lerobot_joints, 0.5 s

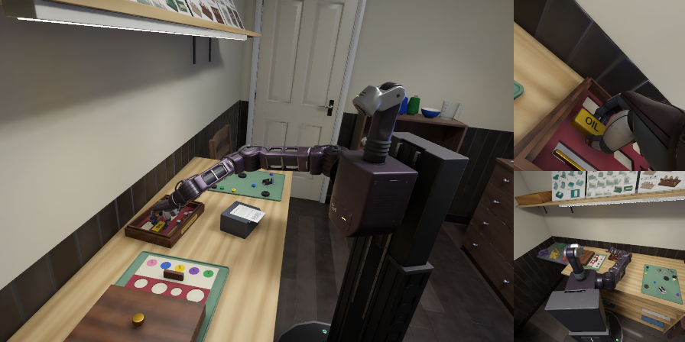R joints 81 36 -98 68 43 -62 81, 664 -261 33, 9 -8 -99, 85 -51 12, 21, tips 13 22 104, 21 55 106, 5 56 105, -9 36 47, -18 35 43. Torso joints 654. Base. Camera 583 670 669, -25 -88 -41, -97 23 8
{"j1.pos": 81.0, "j2.pos": 36.0, "j3.pos": -98.4, "j4.pos": 68.5, "j5.pos": 42.7, "j6.pos": -62.3, "j7.pos": 81.3, "grip.pos": 26, "thumb_x.pos": 13.3, "thumb_y.pos": 21.9, "thumb_z.pos": 104.5, "index_x.pos": 20.7, "index_y.pos": 55.3, "index_z.pos": 105.7, "middle_x.pos": 5.4, "middle_y.pos": 56.2, "middle_z.pos": 104.9, "ring_x.pos": -8.6, "ring_y.pos": 36.0, "ring_z.pos": 46.7, "little_x.pos": -18.3, "little_y.pos": 35.0, "little_z.pos": 43.0, "t1.pos": 654.4, "forward.pos": 0.0, "left.pos": 0.0, "turn_left.pos": 0.0}

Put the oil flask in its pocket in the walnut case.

{"j1.pos": 81.0, "j2.pos": 35.1, "j3.pos": -96.3, "j4.pos": 61.9, "j5.pos": 52.5, "j6.pos": -59.7, "j7.pos": 72.9, "grip.pos": 8, "thumb_x.pos": 14.2, "thumb_y.pos": 35.8, "thumb_z.pos": 101.5, "index_x.pos": 18.9, "index_y.pos": 44.8, "index_z.pos": 102.8, "middle_x.pos": 5.4, "middle_y.pos": 50.2, "middle_z.pos": 102.9, "ring_x.pos": -8.9, "ring_y.pos": 35.3, "ring_z.pos": 47.0, "little_x.pos": -18.0, "little_y.pos": 35.0, "little_z.pos": 43.1, "t1.pos": 653.2, "forward.pos": 0.0, "left.pos": 0.0, "turn_left.pos": 0.0}
